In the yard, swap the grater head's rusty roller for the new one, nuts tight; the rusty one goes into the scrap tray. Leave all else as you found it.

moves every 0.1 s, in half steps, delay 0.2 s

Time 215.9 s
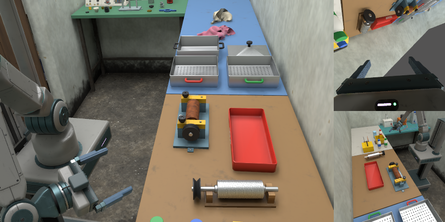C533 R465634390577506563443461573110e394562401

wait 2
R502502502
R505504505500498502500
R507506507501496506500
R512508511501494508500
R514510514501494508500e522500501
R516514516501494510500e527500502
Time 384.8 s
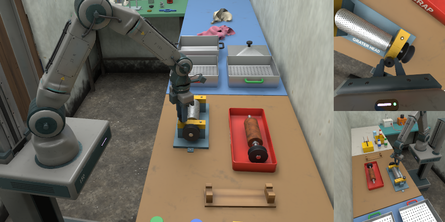C533 R505676499499600500537500407027e445559474

R500500500502610498500e485500534
R500500500502610498500
R500500500502612498500
R500500500502612498500
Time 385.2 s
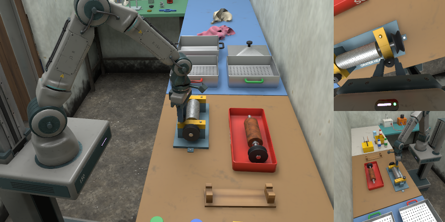C533 R505676499499600500456499410027e442559481

R500498500502610498500
R500498500502610498500
R500498500502610498500
R500498500502610498500
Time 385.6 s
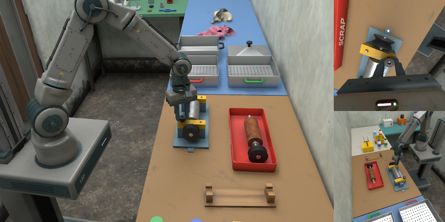C533 R505676499499600499404499473027e440560488

R500498500501612496500
R500498500501612496500
R500498500502610498500
R500498500502610498500
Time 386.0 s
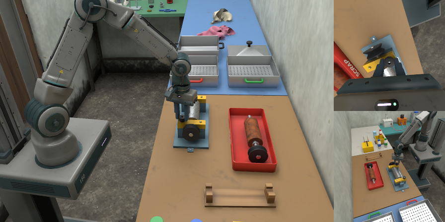C533 R505676499499600500415499553027e438562494

R500498500500586498500
R500498500500542498500
hold
hold
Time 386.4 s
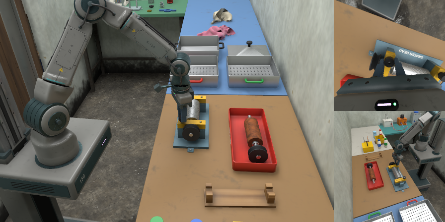C533 R505676499499600500476500597027e435564501

hold
hold
R498496502
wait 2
R498496502500500498511
hold
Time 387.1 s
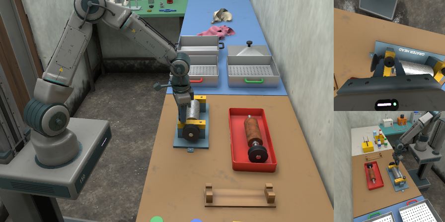C533 R505676499499600500480500598027e435564502

hold
hold
R502500498500476500500
R500500498500430500500
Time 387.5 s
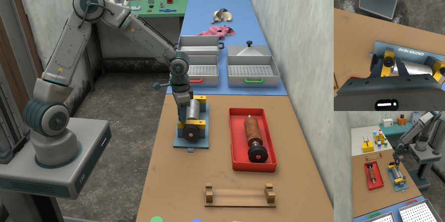C533 R505676499500600500480500598038e435564502

R500500498500400500500
R500500498498390500500
R500500500498388500500
R500500500498390500500
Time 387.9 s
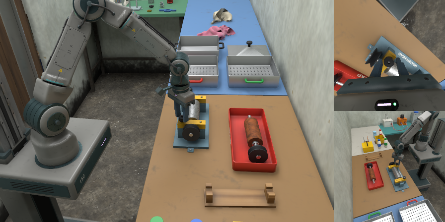C533 R505676499500600500432500573038e436562497

R500500500500390500500
R500500500500390500500
R500500500498390500500
R500500500498388500500
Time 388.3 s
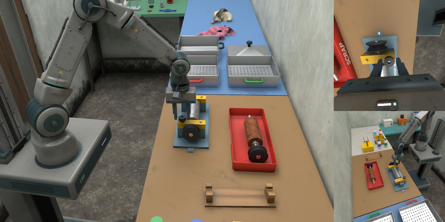C533 R505676499500600500400500499038e438560490

R500500500498388500500
R500500498498390500500
R500500500498390500500
R500500500500390502500
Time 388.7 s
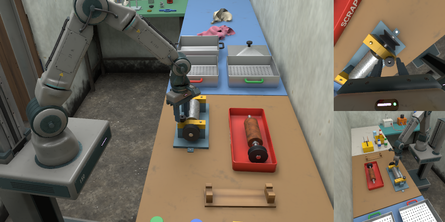C533 R505676499501600500434500424038e441559483

R500500500500390502500
R500500498498390500500
R500500500498388498500
R500500500500388500500e507500479
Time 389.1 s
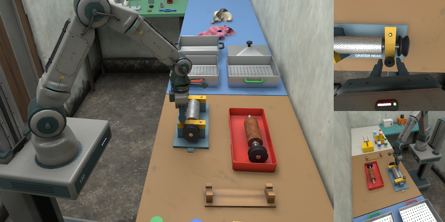C533 R505676499500600500512500401038e444559477

R500500498500390500500
R500500500498390500500
R500500500498390500500
R500500500498390500500
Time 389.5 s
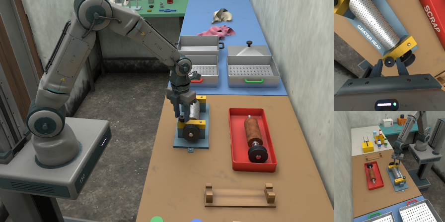C533 R505676499500600500582500442038e445559471

R500500500500388500500
R498500500500388500500
R500500498498390500500
R500500498498390500500
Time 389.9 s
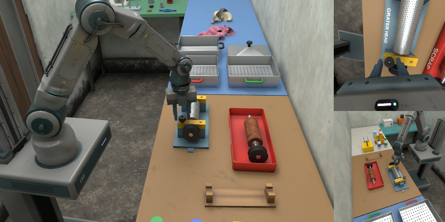C533 R505676499500600500597500523038e448560465

R500500500500390500500
R500500500500390500500
R500500500500390500500
R500500500500388500500
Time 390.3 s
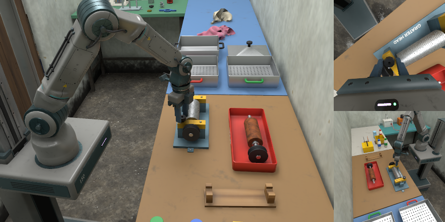C533 R505676499500600500549500587038e451561458

R500500500500414500500
R500500500500460500500
R500500500500490498500
hold
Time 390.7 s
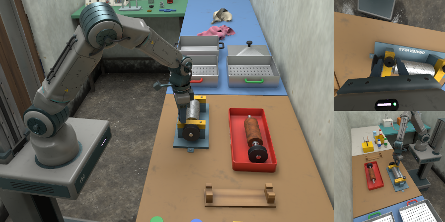C533 R505676499500600500482500598038e454564451

hold
R500500500500500502461
hold
hold
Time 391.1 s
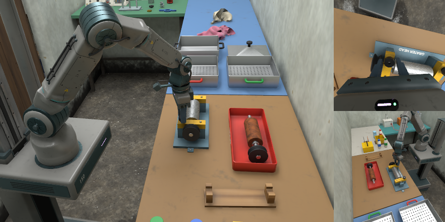C533 R505676499500600500480500598036e454564451

hold
R500500500500526500500
R500500500500570500500
R500502500500600500500
R500502500502610500500
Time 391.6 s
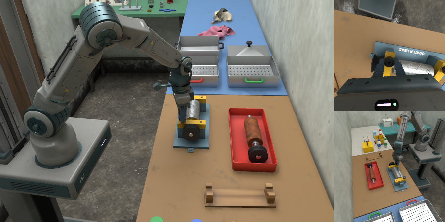C533 R505676499500600500487500599027e454564451

R500502500502612500500
R500500500502612500500
R500500500502610500500
R500500500502610500500
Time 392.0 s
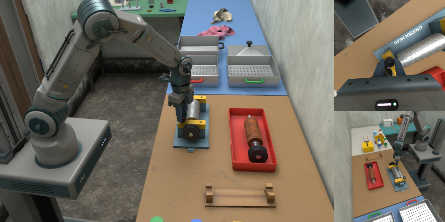C533 R505676499500600500562500579027e451561458

R500500500502612500500
R500500500502612500500
R500500500502610498500
R498500500502610498500
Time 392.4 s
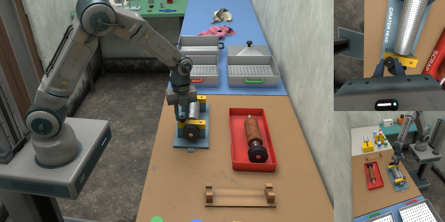C533 R505676499499600500600501507027e448560465

R498500500502610498500
R498500500502612500500
R498500500502612500500
R498500500502610500500
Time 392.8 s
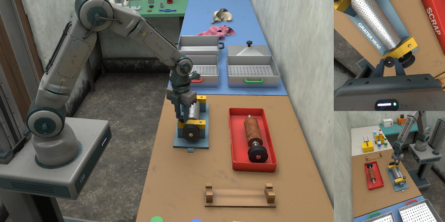C533 R505676499500600500572500431027e446559471

R498500500502610500500
R498500500502610500500
R498500500502610498500
R498500500502612498500e485502534
